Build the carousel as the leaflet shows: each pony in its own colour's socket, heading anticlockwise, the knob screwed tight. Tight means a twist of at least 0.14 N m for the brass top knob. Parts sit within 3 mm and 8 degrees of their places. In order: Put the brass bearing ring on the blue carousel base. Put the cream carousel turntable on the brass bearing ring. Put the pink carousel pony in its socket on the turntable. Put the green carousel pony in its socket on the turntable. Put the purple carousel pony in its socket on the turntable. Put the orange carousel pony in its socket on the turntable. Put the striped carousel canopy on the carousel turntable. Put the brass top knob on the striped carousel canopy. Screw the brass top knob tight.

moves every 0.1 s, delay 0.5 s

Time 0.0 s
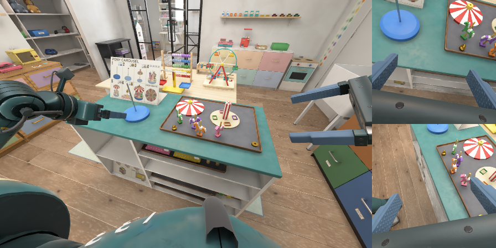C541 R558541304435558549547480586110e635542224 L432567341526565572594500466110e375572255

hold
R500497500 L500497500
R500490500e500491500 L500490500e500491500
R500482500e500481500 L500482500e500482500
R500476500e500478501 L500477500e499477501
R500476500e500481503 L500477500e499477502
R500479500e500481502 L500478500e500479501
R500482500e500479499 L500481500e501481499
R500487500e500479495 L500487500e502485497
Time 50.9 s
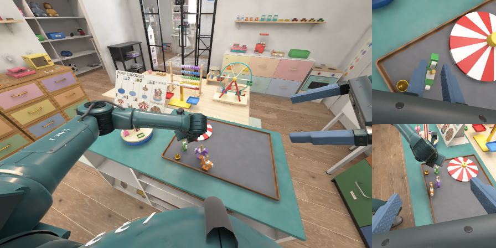C541 R558541304435558549547480586110e635542224 L496615355476582552591500541024e436556319

hold
hold
hold
hold
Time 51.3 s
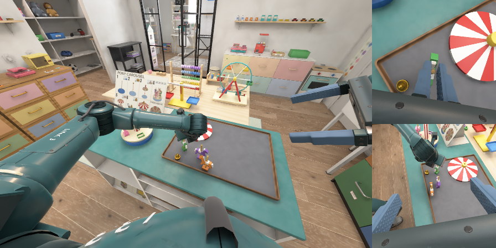C541 R558541304435558549547480586110e635542224 L496615355476582552591500541007e436556319

L500492500
L499483500500501500500
L496472501499504500500e491482502
L491466503499507501500e483477501
L487468504498511501500
L483475505497515502500
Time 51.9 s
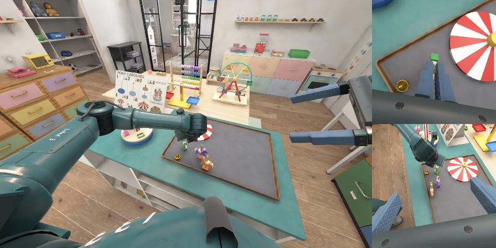C541 R558541304435558549547480586110e635542224 L496615355476582552591500541005e436556319

L481480505497518502500
L480483505498518502500
L479484506498517502500
L478486506498517503500
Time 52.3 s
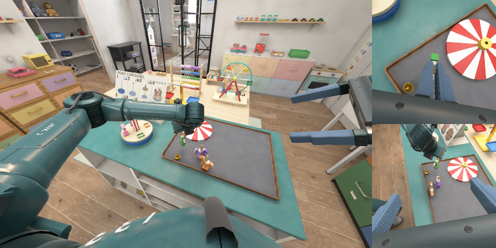C541 R558541304435558549547480586110e635543224 L494602356480582553594501534005e432549320

L477487506498518503500
L476489506498518503500
L475491506498518503500
L475493506499518503500
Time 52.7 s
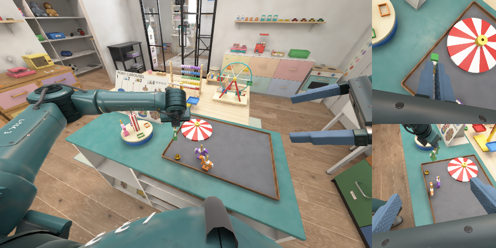C541 R558541304435558548547480586110e635542224 L485594358491584554599505509005e418543316

L475495507499518503500
L474497507499517504500
L473500506499517504500e479496481
L473503506500518503500
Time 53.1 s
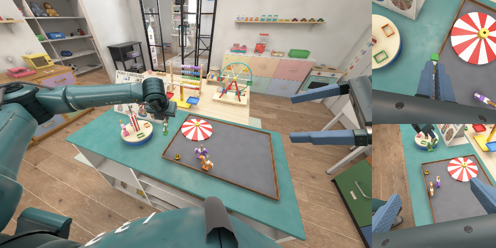C541 R558541304435558548547480586110e635543224 L475589361502585552598509482005e405540310

L474506506500518503500
L475508506500518504500
L475510506500518504500
L476513505500517504500
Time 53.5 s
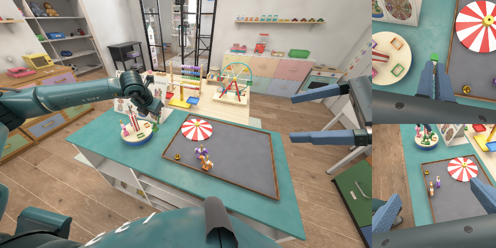C541 R558541304435558549547480586110e635542224 L464587363511587549589513457005e394539302

L479517504501515503500
L482520504501513503500
L487518503500508502500
L493515502500504501500
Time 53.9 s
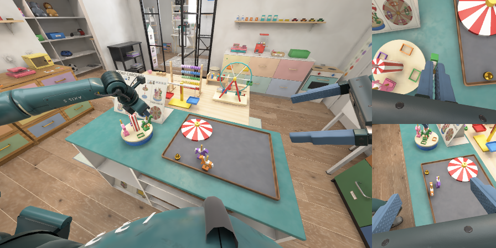C541 R558541304435558549547480586110e635542224 L453590366519587545574517434005e386539294

L498510501
L500505500
hold
L500501500
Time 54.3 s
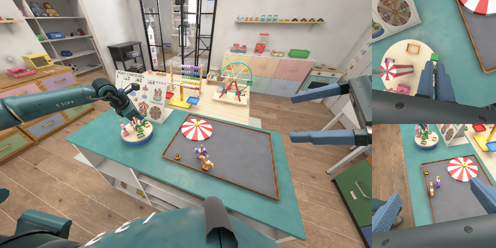C541 R558541304435558549547480586110e635542224 L445596368524588541559520422005e382541289

hold
hold
hold
L500501500
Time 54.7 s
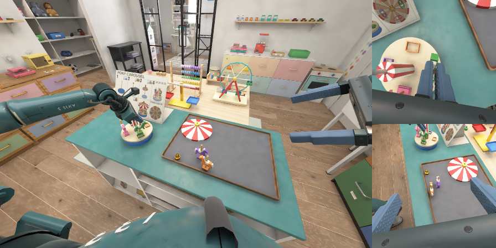C541 R558541304435558549547480586110e635542224 L443601368525588540556521420005e382543289

L499503499499499500500
L498505499499498500500
L499505500
L500505500
L502504499
L504502499
